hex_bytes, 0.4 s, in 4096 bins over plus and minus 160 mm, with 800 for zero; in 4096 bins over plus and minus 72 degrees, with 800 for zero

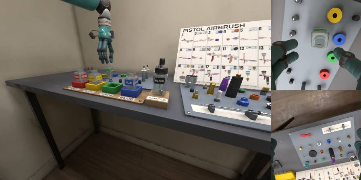R 245 -137 55, 0 100 0, -83 0 56, 126, tips 0 -75 146, 12 74 147, -12 74 147. L -145 16 508, 1 100 -2, 16 2 99, 57, tips 0 38 145, 12 -37 147, -12 -37 146. Base. Head 34 20. Camera 122, 0 35 94, 100 0 0

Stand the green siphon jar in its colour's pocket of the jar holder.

80080080080080080000080080080080080080080080080084A8598498008008008A5800800800800800800800800800800800800800800
